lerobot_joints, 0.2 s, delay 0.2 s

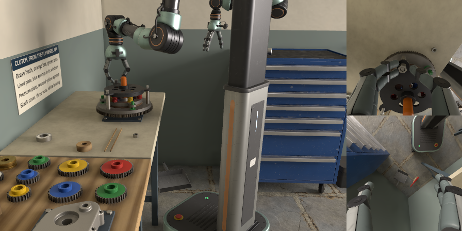R joints -23 51 132 46 -96 -58, 301 -339 227, 0 0 -100, 0 100 0, 126, tips 0 -75 146, 12 74 147, -12 74 147. L joints -10 14 113 13 -102 66, 362 298 140, 1 2 -100, -50 -87 -3, 22, tips 0 20 145, 12 -19 146, -12 -19 147. Torso joints 917. Base. Camera -769 1173 455, 64 -70 -32, -74 -67 1
{"right_j1.pos": -22.6, "right_j2.pos": 50.6, "right_j3.pos": 132.5, "right_j4.pos": 45.7, "right_j5.pos": -96.4, "right_j6.pos": -58.4, "right_grip.pos": 100, "right_thumb_x.pos": 0.0, "right_thumb_y.pos": -74.9, "right_thumb_z.pos": 145.6, "right_index_x.pos": 11.5, "right_index_y.pos": 73.7, "right_index_z.pos": 146.7, "right_middle_x.pos": -11.5, "right_middle_y.pos": 73.7, "right_middle_z.pos": 146.7, "left_j1.pos": -10.2, "left_j2.pos": 14.4, "left_j3.pos": 113.3, "left_j4.pos": 13.1, "left_j5.pos": -101.8, "left_j6.pos": 65.7, "left_grip.pos": 18, "left_thumb_x.pos": 0.0, "left_thumb_y.pos": 20.2, "left_thumb_z.pos": 145.3, "left_index_x.pos": 11.5, "left_index_y.pos": -19.1, "left_index_z.pos": 146.5, "left_middle_x.pos": -11.5, "left_middle_y.pos": -19.5, "left_middle_z.pos": 146.9, "t1.pos": 917.2, "forward.pos": 0.0, "left.pos": 0.0, "turn_left.pos": 0.0}

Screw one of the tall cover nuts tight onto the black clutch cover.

{"right_j1.pos": -22.6, "right_j2.pos": 50.6, "right_j3.pos": 132.5, "right_j4.pos": 45.7, "right_j5.pos": -96.3, "right_j6.pos": -58.3, "right_grip.pos": 100, "right_thumb_x.pos": 0.0, "right_thumb_y.pos": -74.9, "right_thumb_z.pos": 145.6, "right_index_x.pos": 11.5, "right_index_y.pos": 73.6, "right_index_z.pos": 146.8, "right_middle_x.pos": -11.5, "right_middle_y.pos": 73.6, "right_middle_z.pos": 146.8, "left_j1.pos": -8.8, "left_j2.pos": 13.6, "left_j3.pos": 112.0, "left_j4.pos": 12.2, "left_j5.pos": -103.2, "left_j6.pos": 119.0, "left_grip.pos": 16, "left_thumb_x.pos": 0.0, "left_thumb_y.pos": 17.8, "left_thumb_z.pos": 145.4, "left_index_x.pos": 11.5, "left_index_y.pos": -16.6, "left_index_z.pos": 146.5, "left_middle_x.pos": -11.5, "left_middle_y.pos": -16.4, "left_middle_z.pos": 146.9, "t1.pos": 917.2, "forward.pos": 0.1, "left.pos": 0.0, "turn_left.pos": 0.0}
